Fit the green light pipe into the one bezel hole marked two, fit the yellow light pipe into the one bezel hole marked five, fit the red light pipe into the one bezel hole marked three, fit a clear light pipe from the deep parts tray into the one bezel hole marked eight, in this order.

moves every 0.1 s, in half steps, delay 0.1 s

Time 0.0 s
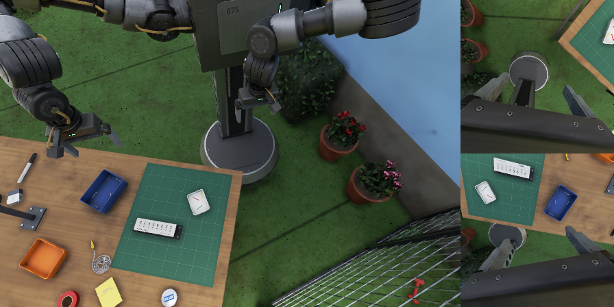C563 R400649328500600500403500474110e371561379 L517667368500600500403500474110e570568359

hold
L514494500499500498500
L535484499497500495500
L565470498493500490500
L592456498493500485500
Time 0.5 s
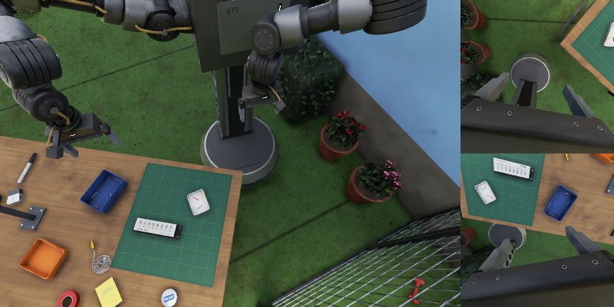C563 R400649328500600500403500474110e371561379 L526663368505600497403504474110e574565361

L608450497492496484500
L612448496491492482500
L612448496496484479500e558444546
L612446499505474478500e557450547
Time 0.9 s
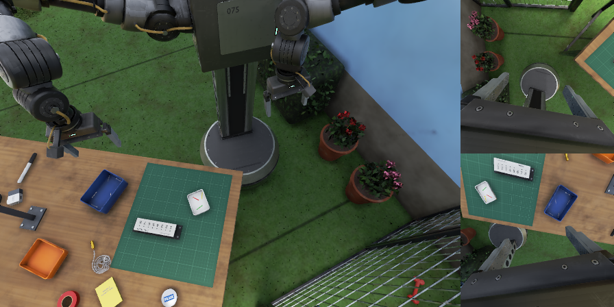C563 R400649328500600500403500474110e371561379 L546654367516598493406513468110e587553369

L610446500503470479500e550442556
L610446500497470481500e544438564
L610448500494468483500e544444567
L610446500492466484500e541446574
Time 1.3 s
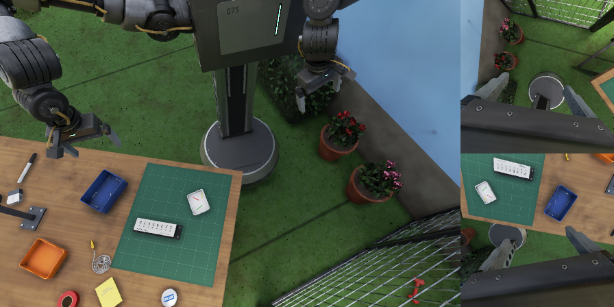C563 R400649328500600500403500474110e371561379 L572641367531595498420525446110e598542382

L609448499490466485500e540454572
L608448497486466485500e545466566
L596452497485468488500e538472559
L574464497487476492500e518472553
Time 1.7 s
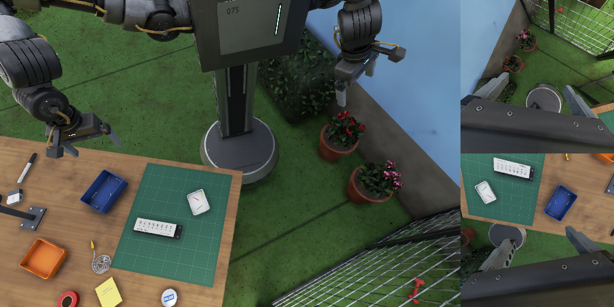C563 R400649328500600500403500474110e371561379 L593631366540592497437525427110e608534396

L544478498491486494500e501478535
L518490498
L503496498499498498500
hold
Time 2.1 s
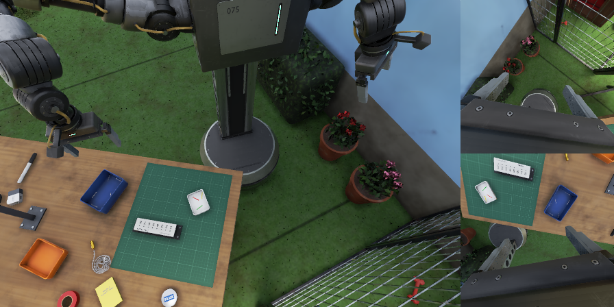C563 R400649328500600500403500474110e371561379 L597629366542591497441524423110e608531401

hold
L501500502 B499500502
B496500512
B491500529
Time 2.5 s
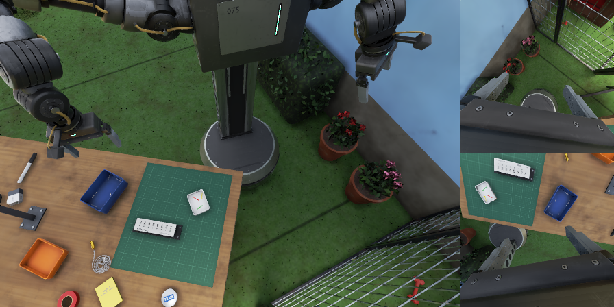C563 R401649327500600500404500473110e371561378 L598629368542591497442525422110e609531403

R503498501 L502500503 B485499546
B481499558
R505496504 L504500507 B480499560
B482499556
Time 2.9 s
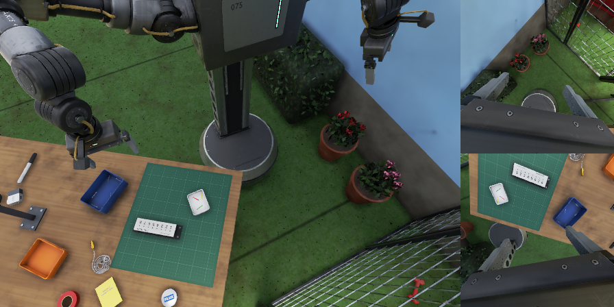C563 R420649319500600500409500458110e382561364 L607629391542591504455524414110e612531427

B485499545
B490500528
R496502498 B496500511
L497500495
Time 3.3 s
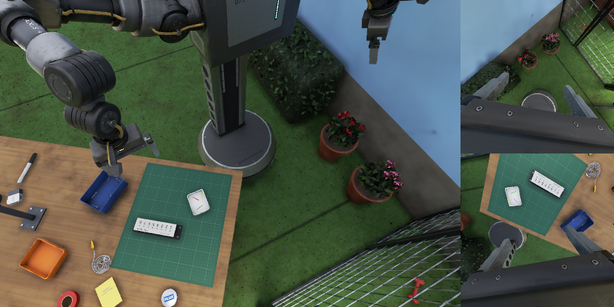C563 R430649316500600500414500450110e389561357 L610629405541591508463524410110e612531441

L499500496
R500500500
hold
hold
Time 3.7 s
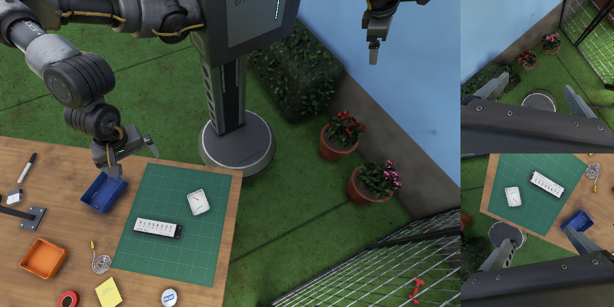C563 R430649316500600500413500450110e388561358 L610629404541591508463524410110e612531441

hold
hold
hold
hold
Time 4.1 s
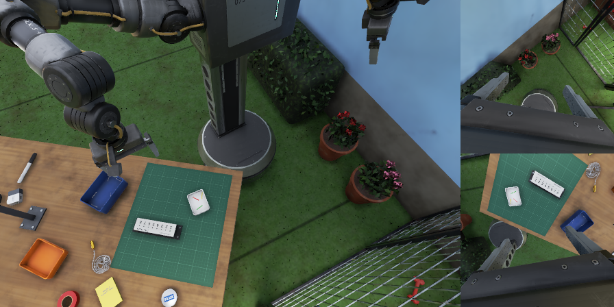C563 R430649316500600500413500450110e388561358 L610629404541591508463524410110e612531441

R496502501499502498500
R490506499497506499500
R483510496496508498500
R479516497495512496500e480516513
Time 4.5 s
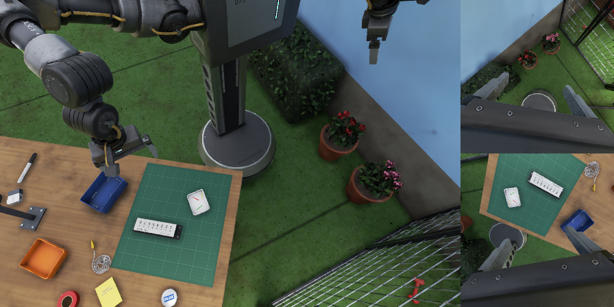C563 R428651316501600498411500454110e386563359 L610629404541591508463524410110e612531441

R473522496495514496500e475520516
R473526496494516494500e470530517
R473532496496520493500e466540517
R473540496495520492500
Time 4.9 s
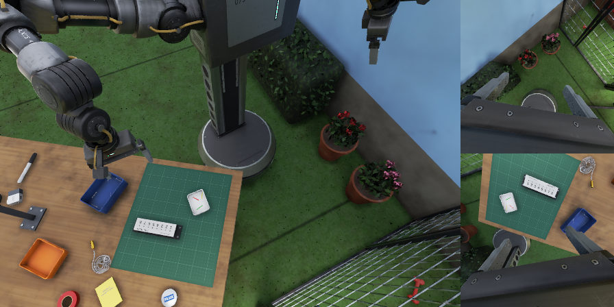C563 R423656315505600495407503464110e380569362 L610629404541591508463524410110e612531441

R476548496493520493500
R483554496495522492500e470560510
R492560495495522492500e473566506
R502566496495520492500e478576500
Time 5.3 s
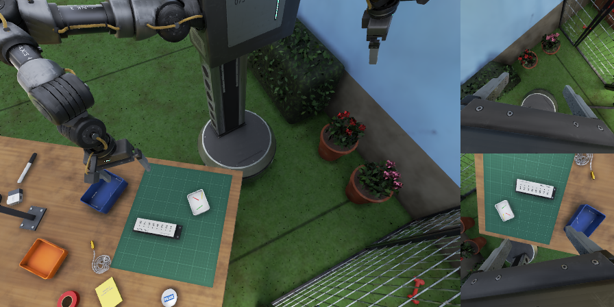C563 R419669314510599489402508480110e373581365 L610629404541591508463524410110e612531441

R514568496495516492500e483576496
R526570493496514491500e491576489
R537568490496514493500e502574477
R547564488496510493500e508574471
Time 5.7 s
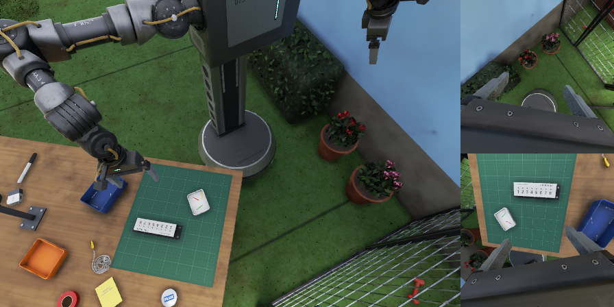C563 R424681312514598485401513489110e371597363 L610629404541591508463524410110e612531441

R557560485494506494500
R562554481493504497500
R565546482493502500500
R567536478490500499500e534544454
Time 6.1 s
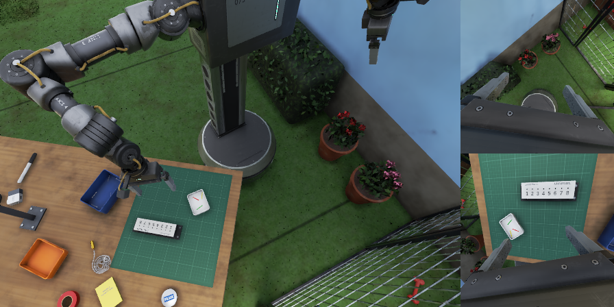C563 R436693309516597481401515492110e376611354 L610629404541591508463524410110e612531441

R567526475488500500500e539522451
R565516472488498503500e544510447
R560508471486496504500e545506452
R553504471485496507500e546502453
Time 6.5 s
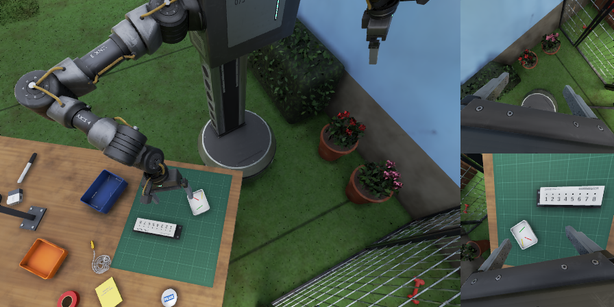C563 R451697302515595471401512489110e385614344 L610629404541591508463524410110e612531441

R545496471485496507500e547496458
R540492469485496507500e540492462
R531488470484496505500e536484472
R526486474484498505500e533480474
